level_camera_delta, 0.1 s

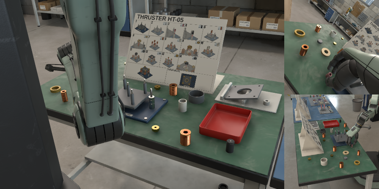R -220 532 974, 0 100 0, 26 0 97, 23, tips 19 35 148, 31 78 150, 8 76 150, -13 48 80. Base. Camera 565, -2 47 88, 100 5 0

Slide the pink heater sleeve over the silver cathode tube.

R500508500500500500495t501504499i499498500m500498499r500500500
